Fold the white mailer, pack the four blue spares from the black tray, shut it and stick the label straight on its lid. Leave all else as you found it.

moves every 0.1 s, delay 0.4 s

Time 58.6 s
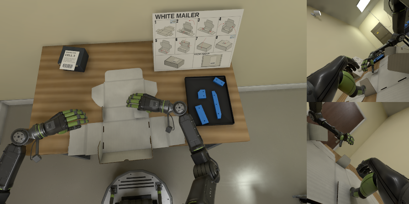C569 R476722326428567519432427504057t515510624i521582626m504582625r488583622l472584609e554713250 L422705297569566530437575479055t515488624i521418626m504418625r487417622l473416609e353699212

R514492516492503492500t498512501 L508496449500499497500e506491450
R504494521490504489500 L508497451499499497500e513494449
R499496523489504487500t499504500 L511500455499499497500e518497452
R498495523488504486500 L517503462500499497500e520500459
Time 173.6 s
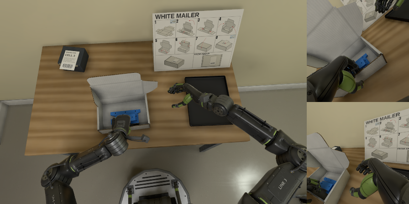C569 R521701329423562486482500598055t515512624i521582625m504582625r487582622l472584610e618668259 L470721299500600500504500400026t515474624i521433625m504433626r488433621l473430609e406702245

Re492525495
Re490526495
Re488527496
Re486527496
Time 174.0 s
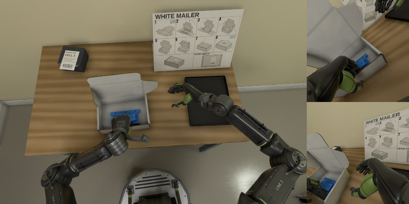C569 R521702329423562485482500598055t515512624i521582625m504582625r487582622l472584610e617676258 L470721299500600500504500400026t515474624i521433625m504433626r488433621l473430609e406702245

R498498499501500500500e483528496
Re480528496
R499499499e477529496
Re475528497
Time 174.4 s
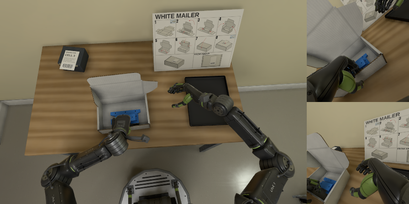C569 R521702329422561485482500598055t515512624i521582625m504582625r487582622l472584610e613687255 L470721299500600500504500400026t515474624i521433625m504433626r488433621l473430609e406702245

Re472527497
Re475521498
hold
L500499499
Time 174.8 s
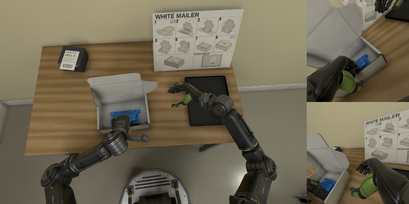C569 R521701329422561486482500598055t515512624i521582625m504582625r487582622l472584610e605700253 L470721299500600500504500400026t515474624i521433625m504433626r488433621l473430609e406702245

hold
hold
R500499500 Li500502500m500502500r500501500l500501500
R500500504499501504500 Lt500496500i500505500m500506500r500504500l500505500
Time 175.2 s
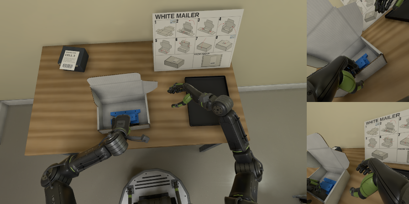C569 R520701329422561486482500598055t515512624i521582625m504582625r487582622l472584610e596708252 L470721299500600500504500400026t515474624i521433625m504433626r488433621l473430609e406702245

R499500508499501507500 Li500505500
R499500510499501509500 Lt500496500i500506500m500506499r500504500l500504500
R499500510499501509500 Lt500496500i500506500m500506499r500504500l500504500
R499500510498502509500 L500499498i500506500m500506500r500504500l500504500
R499500510498502509500 Lt499496500i500506500m500505500r500504500l500504500
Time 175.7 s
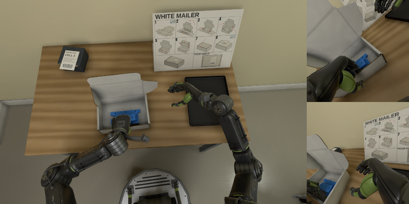C569 R521702331420558486482500598055t515512624i521582625m504582625r487582622l472584610e595708252 L471721299500600500504500400021t515472624i521436626m504437626r488435621l473433609e406702245

R499500510499501509500 Lt499496500i500506500m500505500r500505500l500504500
R499500510499501509500 L500499499t500496500i500506500m500505500r500505500l500504500
R499500511499501509500 Lt500496500i500502499r500505500l500504500
R498500511499501509500 Lt500496500i500500499m500501500r500505500l500504500
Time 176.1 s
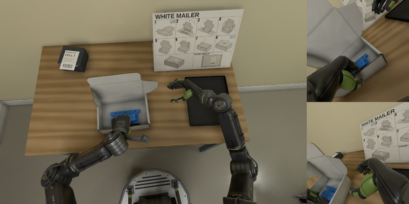C569 R520702336412546486484500599055t515512624i521582625m504582625r487582622l472584610e592710252 L471721299500600500504500400009t516468624i521443626m504444625r488440621l473438609e406702245

R496501513499502509500 L500499498i500500499r500504500l500504500
R494501516499502508500 Lt501488496i500509497m501504498r500507500l500507500
R490500523499501507500 Lt503476489i499516493m501508496l500506500
R484499529499500506500 Lt504468483i498521490m501510495
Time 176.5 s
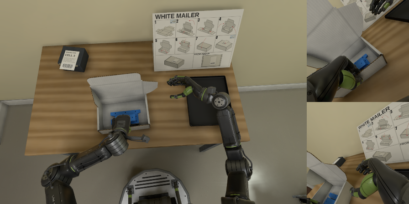C569 R519702341407533486485500599055t515512624i521582625m504582625r487582622l472584610e587712253 L471721299500600500504500400001t515464624i521447626m504448626r487446621l473443609e406702245

R477500527499500505500 L500501499i498520491r501505498
R473500520500501503500 L500503499t504467483r501505497
R473499506500501501500 L500505499t504468484r501506497
R474499494 L500506499r501505498
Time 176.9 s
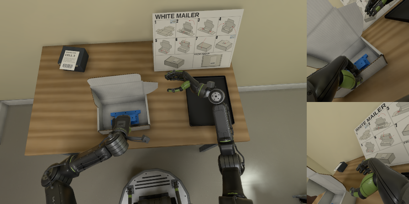C569 R516702350403522487487500599055t515512624i521582625m504582625r487582622l472584610e580713258 L471721299500600500504500400000t515462624i521450625m504450625r487451622l473450609e406702245

R482499484
R491499479 L500507498
R495500477 L500507498499500501500
R494499477
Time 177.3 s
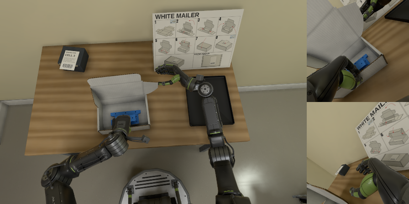C569 R504702356402517487487500599055t515512624i521582625m504582625r487582622l472584610e570710265 L471721299500600500504500400000t515462624i521450625m505451625r487452622l473451609e406702245

R491499477
R488499478 Lm500507497r502506497
R483499481t500496500
R479500485
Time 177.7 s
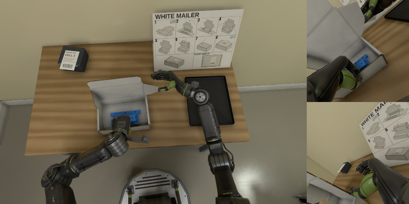C569 R500702348402518488487500599054t515513624i521582625m504582625r487582622l472584610e570714260 L471721299500600501504501400000t515462624i521450625m505451625r487452622l473451609e406702245

R476500488t501494500
R476499492
R484499495t502494500
Rt501496501
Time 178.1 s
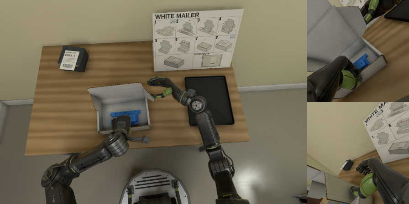C569 R495702340402518488487500599051t514515624i521582625m504582625r487582622l472584610e571718254 L471721299499600500504501400000t515462624i521450625m504451625r488452622l473451609e406702245

R498499499t501498501 L500506498
R499499499500500501500
Rt501501500
Rt501502500
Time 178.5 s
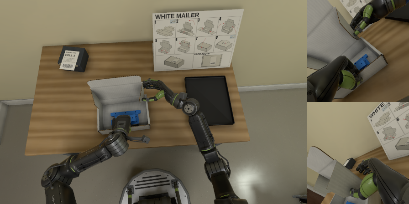C569 R488702337402518487487500599057t515510624i521582625m504582625r487582622l472584610e567719253 L471721299500600501504501400000t515462624i521450625m504451625r488452622l473451609e407702245

R499499499t501504500i500495500m500495500r500495500l500496500
R495496498t500505500
R492492497t500505500i500495500m500495500r500495500
R490490497t500505500i500495500m500495500r500495500l500497500
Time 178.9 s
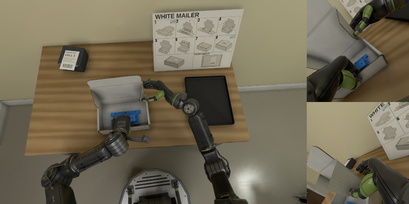C569 R487702337402517487487500599058t515509625i521582625m504582625r487582622l472584610e567720252 L471721299500600500504500400000t515462624i521450625m504451625r488452622l473451609e407702245

R490490496t501505500m500496500r500495500l500497500e501497505
R491489497i500496500m500496500r500495500l500497500e505495507
R493489499t501499500i500496500m500496500r500494500l500496500e504495508
R494489500m500496500r500494500l500496500
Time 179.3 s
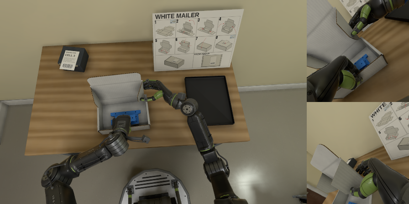C569 R485700336402517487487500599048t514513624i521576625m504576625r487577622l472580610e566719253 L471721299500600500504500400000t515462624i521450625m504451625r488452622l473451609e407702245

R494488501i500501500m500496500r500494500l500496500
R494488501m500495500r500499500l500496500 Li498518492m501506497
R495489501m500495500l500495500
R496490501t502508500i500498500m500499500r500498499l500495500
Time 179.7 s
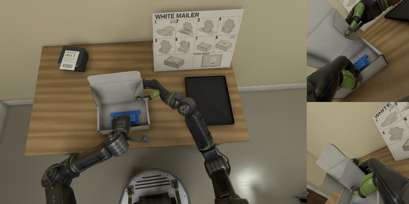C569 R482696335402517487487500599042t514515624i521572625m504571625r487570622l472575610e567718255 L471721299500600500504500400000t515462624i521450625m504451625r488452622l473451609e407702245

R496491501t503522497i500491499m500497499r500497499
R496493501t504533492i499484496m500494497r501496499
R497495501t503531491i499485496m500491496r501495499
R498497501t502523492i499483495m500485495l501497500
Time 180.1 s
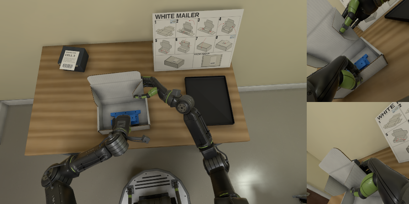C569 R480691336402517487487500599042t513513624i521573625m504567626r487568622l472570610e566716258 L471721299500600500504500400000t516462624i522450625m505451625r488452622l473451609e407702245

R499499502t500513496m500487497l501493500e504496504
R499501501i500487496r500498500l500492500e505496504
R499502500t500514495i500486496m501488496l500493500
R498503499t500516494i500486495m501488495l500495500
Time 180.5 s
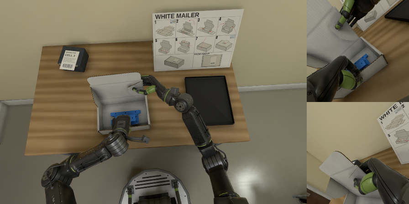C569 R478689337402517487487500599005t516541619i520560623m504561623r488563621l472568610e564715260 L471721299500600500504500400000t516462624i522450625m505451625r488452622l473451609e407702245

R498504498i500486495m501488495r500498500l500496500 Li497517492r501507496
Rt500518493i500485495m500487495l500497500
Rt500519492i500485494l500497499
Rt499520492i499485494m500486494r500498500l501497499
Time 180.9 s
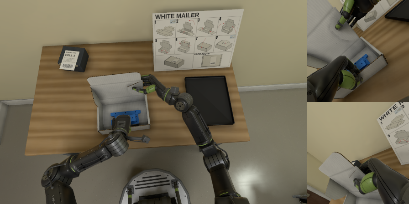C569 R478689338402517488487500599003t516538621i520557623m504557624r488561621l472559610e566714261 L471721299499600500504500400000t516462624i522450625m505451625r488452622l473451609e407702245

hold
Lt504475489i499514494m500504498r502506497
Rt499522491r500498500 L500505498t501491497i500505498m500502499r501502499
L499504498t500501500i501499500m500499500r500499500l500499500
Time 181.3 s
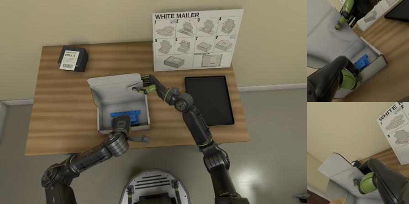C569 R478689338402516488487499599003t516537622i520555624m503555625r488558621l472555609e566715260 L471721299500600500504500400000t515462624i520450625m505451625r487452622l473451609e407702245

L499502498t500503500i502497500m500497500r500497500l500496500
Rt499521491m502487493r500498499 L499500498t500505500i500495500m500495500r500497499l499495500
L500498498t500516500i500480499m500484500r500480499l499480501
L500496499t500527500i501473499m500470500r500472500l500475501
L500493499t500525500i501472499m500475500r500472501l499473501
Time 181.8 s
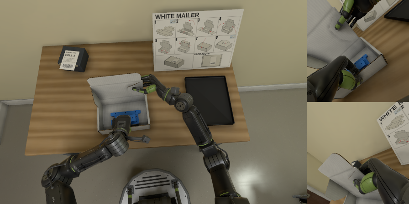C569 R478689338402516488487499599003t515537622i519555624m503554625r488556621l472555609e566715260 L471722299499600500504500400000t515464624i520448626m505449625r487451622l473450609e407702245

Rt498521491i501485493 L499487498501499500500t500515500i501482500r501484501l499480499
L499473497503498500500t500505500m499491500r501489500l501489499
L499459496505497500500l501494499e504485518
Rt496521491i498487494 L499450500506496500500e502473525
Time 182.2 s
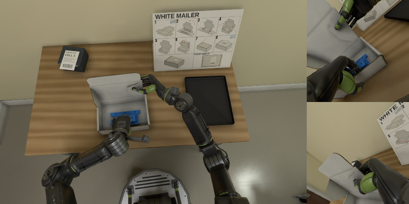C569 R478689338402516488487499599003t515537622i519555624m504554625r488556620l472555609e566715260 L471721299499600500504500400042t515484624i520426625m505427625r487428622l472428610e407702245

L498447505505497500500m500499500e498459529
R499504498 L498446511504498501500e493447529
R499505498 L497447514504498501500e493442525
L497447515504499500500e492440518
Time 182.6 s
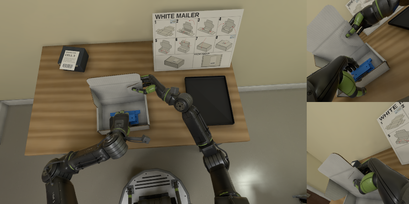C569 R478689338402516488487499599003t516536622i523554624m504554625r488556620l473555609e566715260 L470708298499600505508505400064t515493624i521414625m504414625r487414622l472411609e408698250

R499506498 L497447515504499500500e490440511
L497450518506499500500e493442505
Re500501498 L497453522508499501500e492446499
L496458526511500501500e495459497
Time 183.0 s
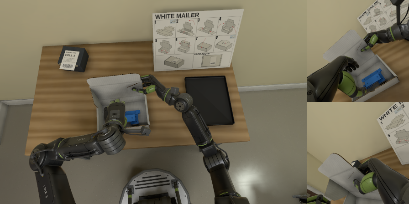C569 R478689338402516487487499599003t515536622i523554624m504554625r488556620l473555609e566715260 L469685304498599512511512401064t515493624i521414625m504414625r488413622l472411609e406677262

Rt495521492i497487494l500498499 L495462530514500501500e497475497
L495469534517500502500
L494474537519500502500
L494481539519500502500
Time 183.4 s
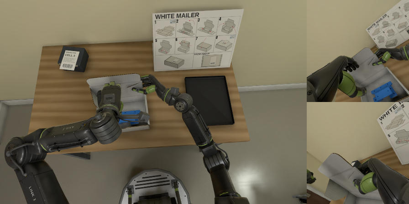C569 R478689337402516488487499599003t515536622i523554624m504554625r488556620l473555609e566715260 L468664313496598522512522403064t515493624i521414625m504414625r488413622l472411609e402652264

L494488539519500502500
L495496538520500503500e501510501
L496503533519500503500
Rt495520491m501487492r500498499l501498500 L499512518517500502500
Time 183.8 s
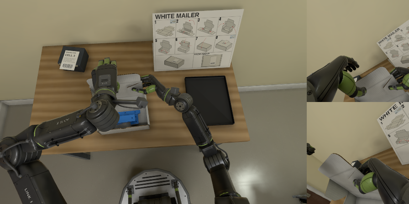C569 R478689337402516487487499599003t515536623i520554624m504554625r488556620l472555609e566715260 L466651330494589545511546412064t515493624i521413625m504414625r488413622l472411609e402645264

L503518500514500501500
L504515484509500501500
Rt494521491m497488494 L504509475504500500500
L503507473502500500500
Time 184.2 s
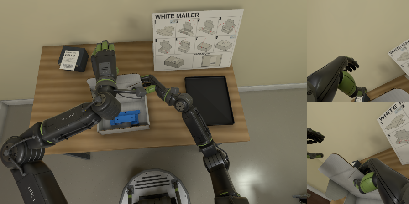C569 R478689337402516487487499599003t515536623i520554624m504554625r488556620l472554609e566715260 L464649346490573568509568427064t515493624i521413625m504414625r488413622l472411609e402649264

L503510474e495504496
L503514477499500500500t500506500
Rt497524490i500491495m502489493 L502517480496500500500t500509500
L500518488490500499500t501511500
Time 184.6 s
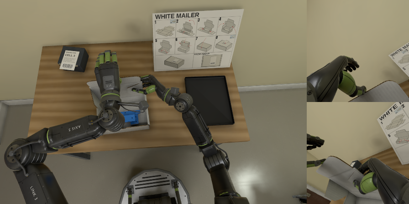C569 R478689337402516487487499599003t514535623i520553623m505553624r488555620l473554609e566715260 L466654339490564576508576436060t515489624i521413625m504414625r488413622l472411609e400656263

L498517496485500498500t501512499
L497516500482500498500t500511499
Ri500492496l501497499 L497514501481500498500
L497514503481500498500e504493503
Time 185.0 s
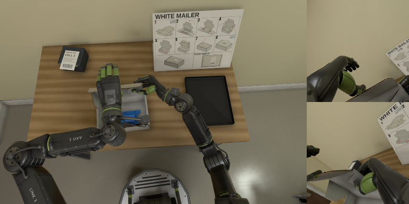C569 R478689337402516487487499599003t512534623i520551623m502552624r488555620l472554610e566715260 L467659330491566574508575434058t515487625i521413625m504414625r488413622l472411609e399658261

L497513504481500498500t497508500e503491503
L498513505480500498500e506494505
L498515505480500498500e508498506
L498514506481501497500t495507499e507498505
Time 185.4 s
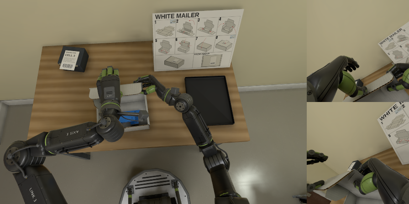C569 R478689337402516487487499599003t512534623i520551622m502552624r488555620l472554609e566715260 L466666329493583555511555417063t517492624i521413625m504414625r488413622l472411609e399658262

L498514506480501497500
Ri500493497m503489493l500498499 L499513506481500498500
L499514507481500498500t496503499
L499514506481501497500t497501500
